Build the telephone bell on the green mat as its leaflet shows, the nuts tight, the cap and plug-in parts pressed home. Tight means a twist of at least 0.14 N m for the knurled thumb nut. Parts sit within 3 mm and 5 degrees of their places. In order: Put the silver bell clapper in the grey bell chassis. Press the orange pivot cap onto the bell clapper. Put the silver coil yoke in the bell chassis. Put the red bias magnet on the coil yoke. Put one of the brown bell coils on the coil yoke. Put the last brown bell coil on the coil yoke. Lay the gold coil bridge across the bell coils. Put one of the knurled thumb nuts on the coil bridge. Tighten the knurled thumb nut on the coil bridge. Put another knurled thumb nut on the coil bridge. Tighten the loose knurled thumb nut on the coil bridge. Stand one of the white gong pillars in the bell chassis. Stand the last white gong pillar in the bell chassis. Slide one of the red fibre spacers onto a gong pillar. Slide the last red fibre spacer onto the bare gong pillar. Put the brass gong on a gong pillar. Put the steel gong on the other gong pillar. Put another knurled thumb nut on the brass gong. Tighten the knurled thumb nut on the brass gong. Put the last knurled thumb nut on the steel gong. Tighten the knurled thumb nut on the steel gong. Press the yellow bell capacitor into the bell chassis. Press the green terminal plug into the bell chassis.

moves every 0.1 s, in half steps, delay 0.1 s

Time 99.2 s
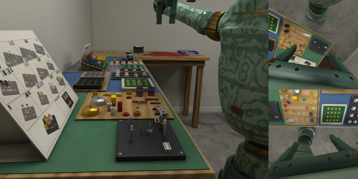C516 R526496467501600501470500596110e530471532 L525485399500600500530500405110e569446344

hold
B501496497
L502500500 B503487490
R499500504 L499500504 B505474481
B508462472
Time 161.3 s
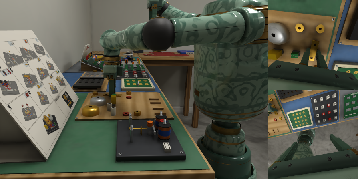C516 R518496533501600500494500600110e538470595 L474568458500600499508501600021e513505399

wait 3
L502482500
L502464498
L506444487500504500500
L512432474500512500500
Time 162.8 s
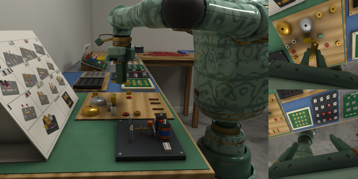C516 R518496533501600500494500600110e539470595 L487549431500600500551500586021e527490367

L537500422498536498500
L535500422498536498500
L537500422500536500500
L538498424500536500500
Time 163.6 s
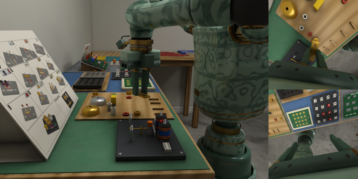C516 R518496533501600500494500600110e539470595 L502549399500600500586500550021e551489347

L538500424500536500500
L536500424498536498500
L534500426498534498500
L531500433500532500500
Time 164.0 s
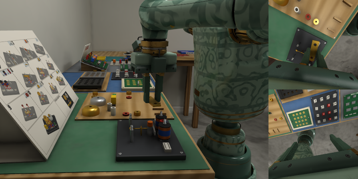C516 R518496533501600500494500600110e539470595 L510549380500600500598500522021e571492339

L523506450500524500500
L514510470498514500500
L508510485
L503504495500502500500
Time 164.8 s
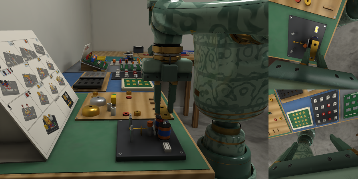C516 R518496533501600500494500600110e538470595 L515551370500600500600500506021e579495337

L500502502
L500506502
L500508500
L500510500
L502514500
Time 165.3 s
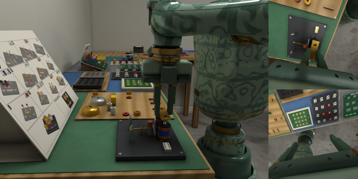C516 R518496533501600500494500600110e538470595 L515552370500600500600500506021e579495337

L502518500
L500514500
L500510500
hold
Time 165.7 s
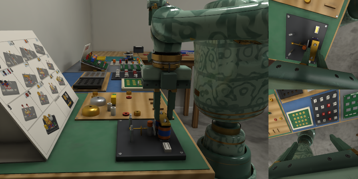C516 R518496533501600500494500600110e538470595 L515556370500600500600500506021e579495337

hold
L502500500498500498510
L502500502498500498508
L500498502
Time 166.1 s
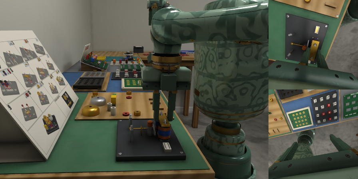C516 R518496533501600500494500600110e538470595 L515557370501600499600499506031e578495337

L500484500
L500470502500498502500
L497470508500488500500
L493476519500474500500
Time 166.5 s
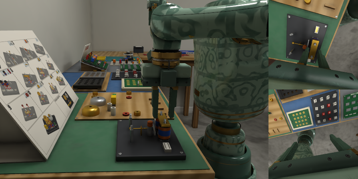C516 R518496533501600500494500600110e538470595 L515553371500600499600500507029e578495337

L484486533500456500500
L482494543500442500505
L481498549500434500500
L479500551502430500500e451484513
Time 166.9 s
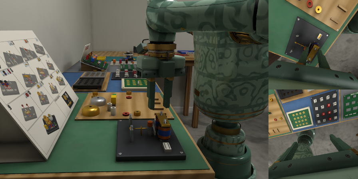C516 R518496533501600500494500600110e538470595 L511550378500600499591500542034e570493339

L479500549502430502500e456488514
L479498549500430502500
L479500551500428500500
L479500551500428500500
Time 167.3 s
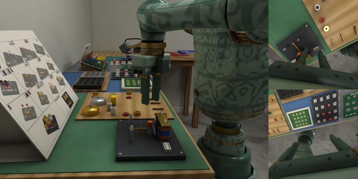C516 R518496533501600500494500600110e538470595 L507550389500600499557500582034e559491343

L481500549500430500500
L481500549500430502500
L480510547500432502500
L482524545500438500500
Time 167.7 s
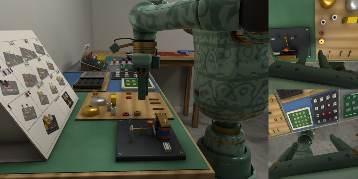C516 R518496533501600500494500600110e538470595 L502551400500600499507501600034e549492348

L486528532500456500500
L493526519500474502500
L497516508502486502500
L499508504
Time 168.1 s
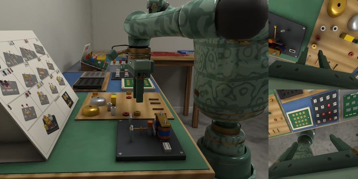C516 R518496533501600500494500600110e538470595 L499556406500600499478501598034e544496350

L500502502500498500500
L500500500
hold
hold
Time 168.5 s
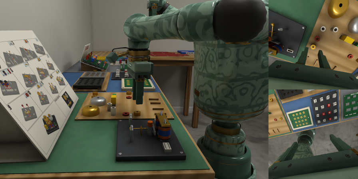C516 R518496533501600500494500600110e538470595 L499557407500600499476501597034e544496351

L502512500
L502526500
L502536500
L502540500
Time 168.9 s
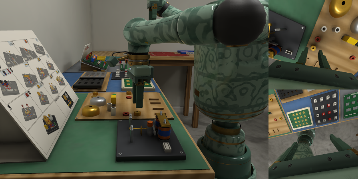C516 R518496533501600500494500600110e538470595 L499562407500600499477501597034e544498351

L500532500
L500520502
hold
L502502500
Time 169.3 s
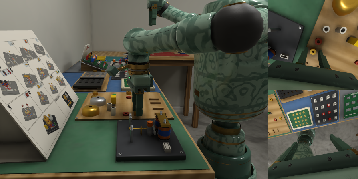C516 R518496533501600500494500600110e538470595 L499567407500600499477501597034e543501351

L500500500500500500482
hold
hold
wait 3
L503484493500496500500
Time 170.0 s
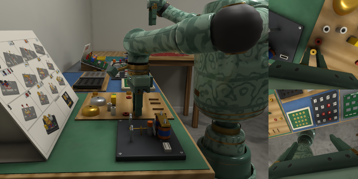C516 R518496533501600500494500600110e538470595 L499567407500600499477501597021e543501351

L506464487500494500500e513476490
L514444470500486500500
L521434451500476500500
L525436434500470500500
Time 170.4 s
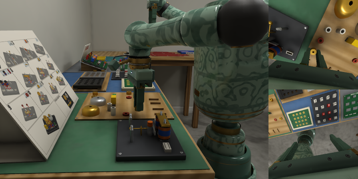C516 R518496533501600500494500600110e538470595 L501558402500600500469500595021e550495347

L528446427500466498500
L530466425500464498500
L531486423500464500500
L531496423500464500500
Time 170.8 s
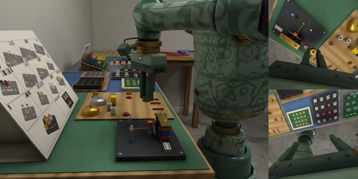C516 R518496533501600500494500600110e538470595 L506549388500600500449500586021e561494342

L529500423498464498500
L528500427498466498500
L525500434500470500500
L519502451500478500500
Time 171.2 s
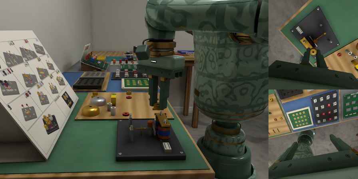C516 R518496533501600500494500600110e538470595 L513549370500600500426500567021e579496337

L512506470498486500500
L504506487
L501502496500498500500
L502500498
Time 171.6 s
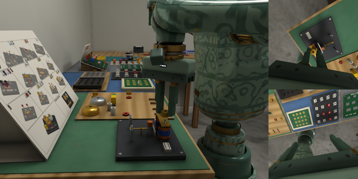C516 R518496533501600500494500600110e538470595 L515550364500600500420500560021e582496337

hold
hold
hold
L500502502
L500506500
